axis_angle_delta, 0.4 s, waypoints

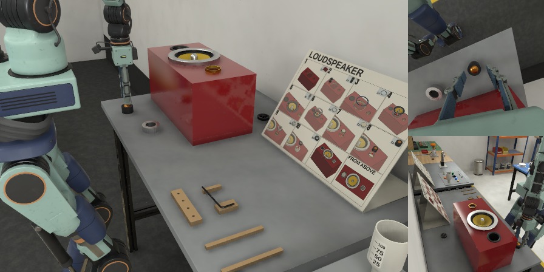R 292 244 64, 1 1 -100, 13 99 1, 60. Base. Camera 16 -979 549, 38 80 -47, 90 -43 0

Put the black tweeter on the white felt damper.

position: -0.1 -0.5 -2.0; rotation: -0.88 0.47 0.03 0.6
base: 0.0 0.0 0.0
